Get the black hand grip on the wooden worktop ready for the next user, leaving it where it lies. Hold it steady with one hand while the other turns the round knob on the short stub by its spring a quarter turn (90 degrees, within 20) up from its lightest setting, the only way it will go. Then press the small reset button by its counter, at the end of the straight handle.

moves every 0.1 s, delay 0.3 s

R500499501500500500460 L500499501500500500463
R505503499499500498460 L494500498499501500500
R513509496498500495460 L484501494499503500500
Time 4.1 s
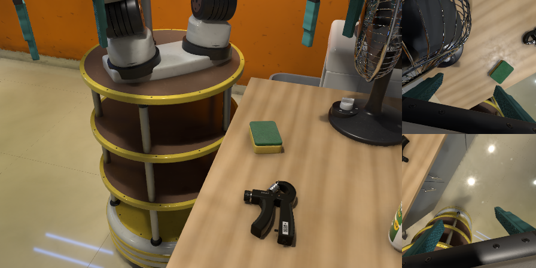C535 R441569412500600500411500454110e431495500 L572580454500600500411500454110e538499535

R521515493497499492500 L475502487498505500500
R529519490496499489460 L470504479497507499500
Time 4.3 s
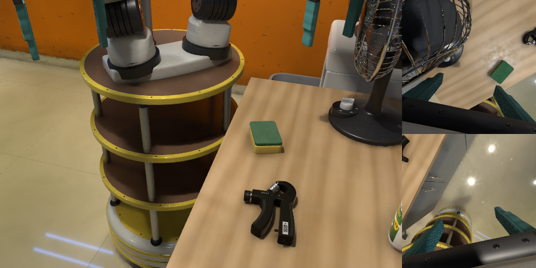C535 R441569412500600500411500454110e431495499 L572580454500600500411500454110e538499535

R532521488495499487460 L470506474497508499500
R532522488495498487464 L473508470497508500500
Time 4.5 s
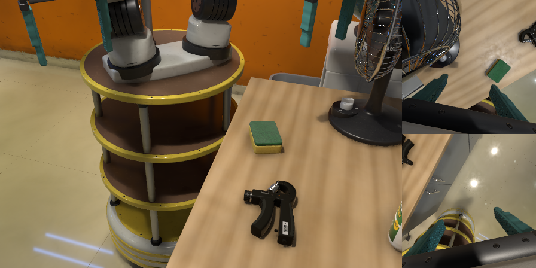C535 R445572410505600498411504454095e431495499 L567580452500600499410500457080e537499535

R533522488494498488500 L476510468496507500500
R533521489494498488500 L478511467496507500500
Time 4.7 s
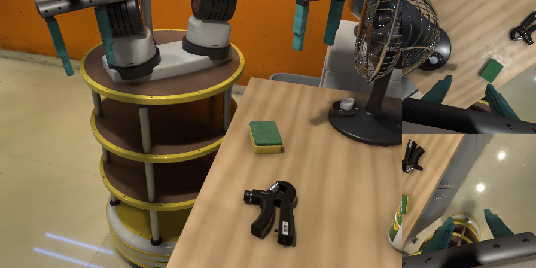C535 R452576408514599495412510453056e431496498 L560581446501600497407499462073e536499533

R533521489494497487500 L482512466496508499500
R532521489493495487500 L484513464496508499500
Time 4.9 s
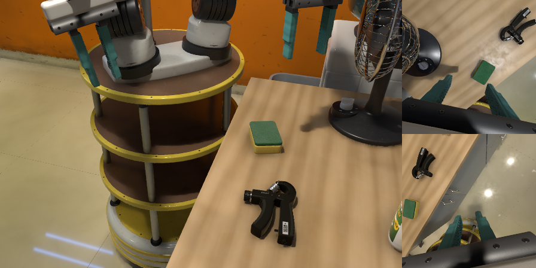C535 R459581404523597492414516451030e431496496 L555583439500600495405499468073e535500529

R532521489493494488500 L485514464496508500500
R533522490493494488500 L486515465496508500500
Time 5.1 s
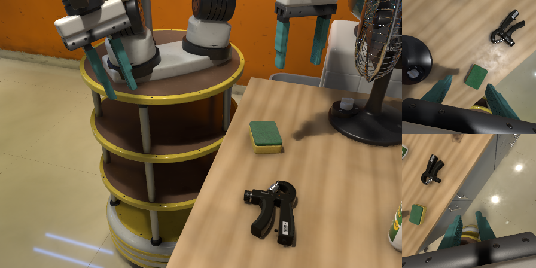C535 R466586402532594489417522449030e431497494 L550586431500600492404498473073e535502524

R533522490493493488500 L488517465496507500500
R532521490494492488500 L489517465496507499500
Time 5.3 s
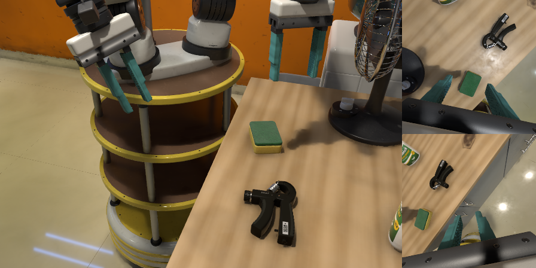C535 R473591399541590486422527444030e431498491 L547589423500599490402498479073e534505518

R531521491494491487500 L490518464496508499500
R531522491493491487500 L491519465496508500500
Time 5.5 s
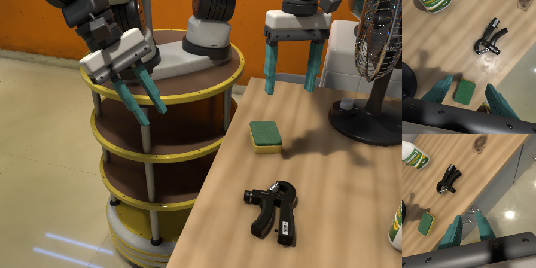C535 R480596396550585484427531439030e431500487 L544593415500599487401498485073e534508512

R531522492493490487500 L492520466496508500500
R531522493494488487500 L493521466496508499500
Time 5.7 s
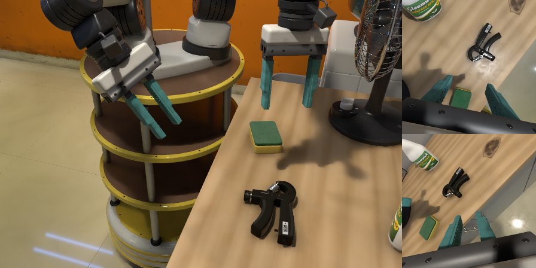C535 R487601394558580484434534433030e430503482 L541597407500599485400498491073e534513506

R531523493494488487500 L494524467496507499500
R530524494494488487500 L495526469496507500500
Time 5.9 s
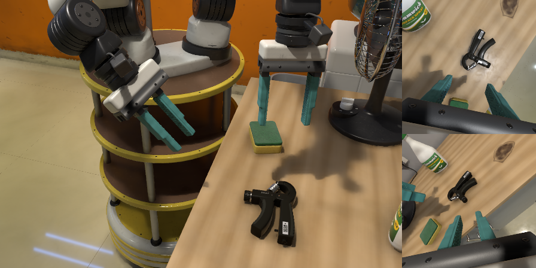C535 R494606392566573484442537427030e428507475 L539601399498598482400498497073e534518499

R528523495495488488500 L496527473496507500500
R526521496496488489500 L497527478496507499500
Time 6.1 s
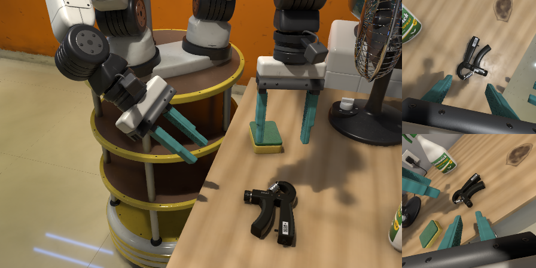C535 R501612390574566488453539421030e426513467 L538607391498598480400499503073e534524493

R521518498496490490500 L498524484497506499500
R515515500497492492500 L499520491498504500500
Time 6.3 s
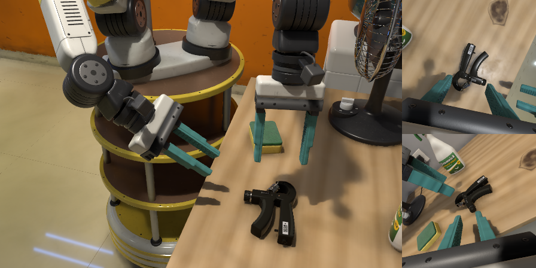C535 R507617388581558493464539415030e423521459 L536613384497597478400499509073e533530488

R509509501498495495500 L499512496498503500500
L500504500
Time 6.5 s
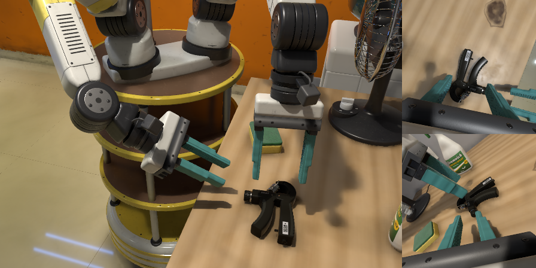C535 R513622387586551499475539411030e422530451 L536619379496597476401500514073e533536484

R501499502
hold
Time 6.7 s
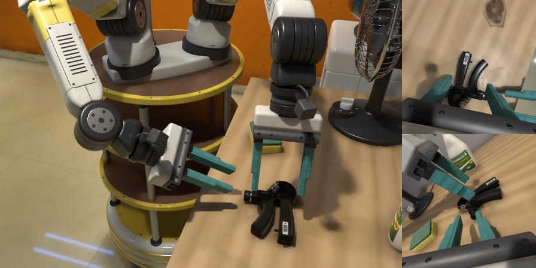C535 R516625387588547503482539410030e421537447 L535623377496597475401500517073e534539481

hold
hold
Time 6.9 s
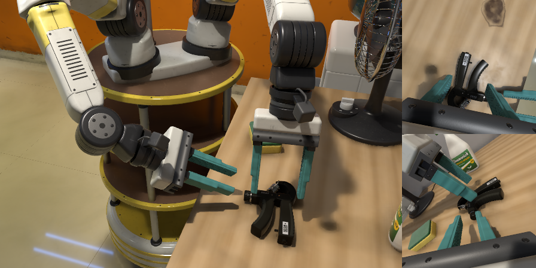C535 R516626387589546503483538409030e421539445 L535624377496597474402500518073e534540481

L500499502
R501498502 L500498503
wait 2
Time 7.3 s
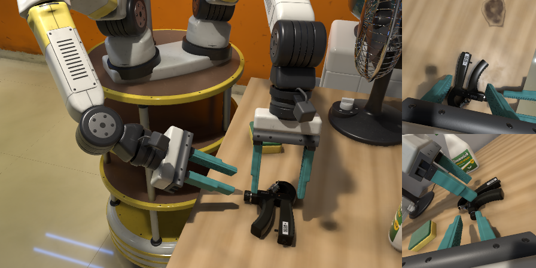C535 R516626387589546503483538409030e421539445 L535624377496597474402500517073e534540481

L501500502
R503501501 L502506500
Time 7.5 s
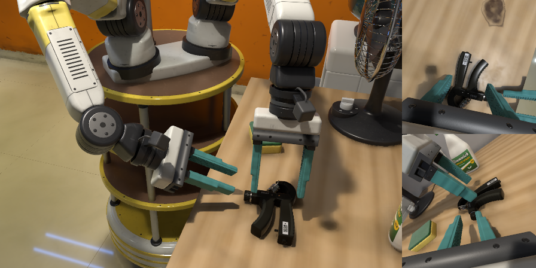C535 R516625387589546503483538409030e421539445 L535623377496597474402500517073e534539482

R506504501 L503513497
R509506500 L503520495
R510506499 L501523495
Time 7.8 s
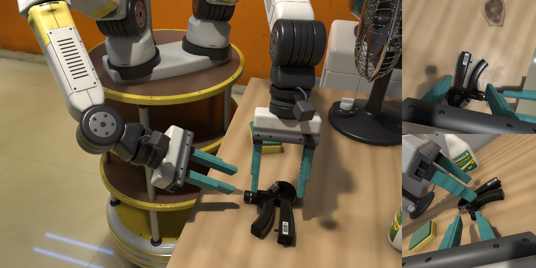C535 R516625387589546503483538409030e421539446 L535623377496597474402500517073e534539482

R509505500 L500519496
R506503500 L500512498500500501500
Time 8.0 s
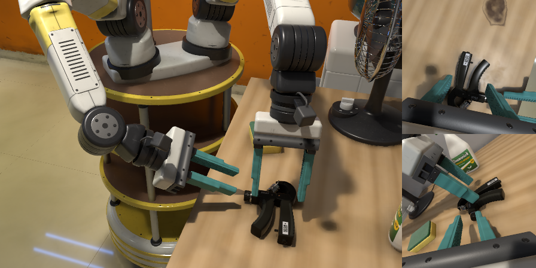C535 R517626387589546503483538409030e422540445 L536626376496597474402500517073e534541480

R503501501 L500506500
hold
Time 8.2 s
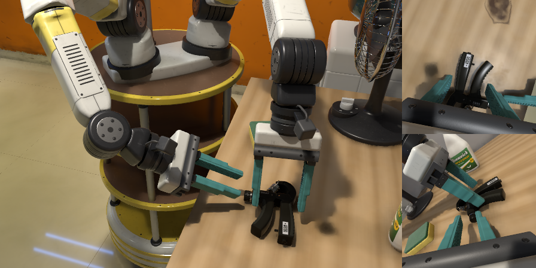C535 R520628386589546503483538409030e423541444 L536632375496597475402500517073e534545478

hold
hold
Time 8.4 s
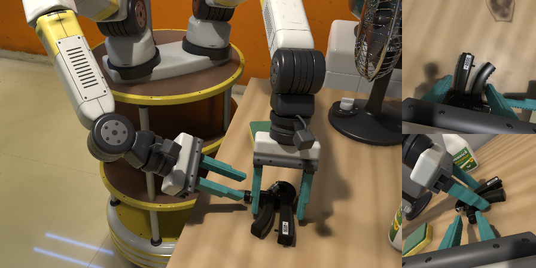C535 R521629386589546503483538409030e423542443 L536635374495597475402500518073e534547477

R502501501 L500499502500500500460
R503503500 L500499502500500500460
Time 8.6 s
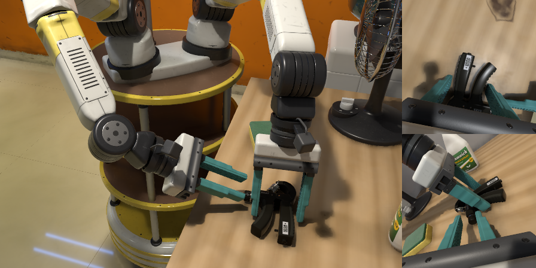C535 R521629386589546503483538409030e424542443 L536635374495597475402499517073e534548477

R505504500 L501499502500500500460
R506505500 L501499502500500500460
R507505500 L500499502500500500490
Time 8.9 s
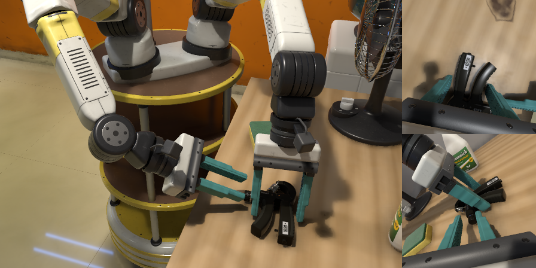C535 R521629386589546503483538409030e424543443 L536635374495597475402499517073e534548477

R506504500 L500499502500500500490
R503502501499501500500 L500499502500500500490
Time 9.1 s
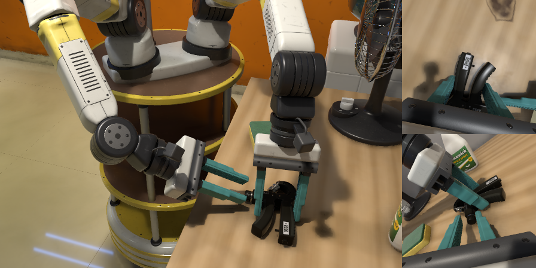C535 R522631386589546503483538409030e424544442 L536635374495597475402499517060e534548477

hold
R500499501
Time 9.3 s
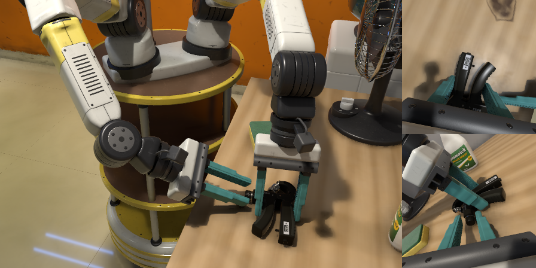C535 R524632385589546503483538409030e425545441 L536635374495597475402499517060e534548477

hold
hold
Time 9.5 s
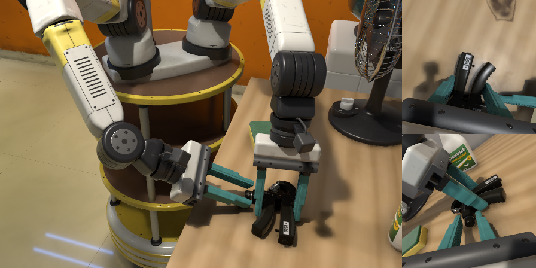C535 R525633385589546502483538409030e425546441 L536635374495597475402499517060e534548477

hold
R500499501500500500470
hold
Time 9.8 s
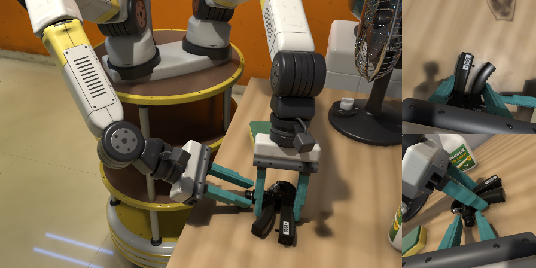C535 R525633385589546502482538409030e425546441 L536635374495597475402499517060e534548477

hold
hold
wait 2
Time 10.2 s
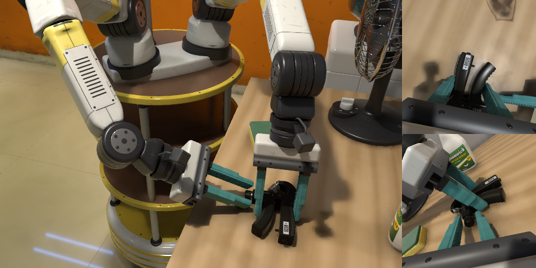C535 R524633385589546502482538409022e425546441 L536635374495597475402499517060e534548477

R500500501497500501500
R500499502491500502500
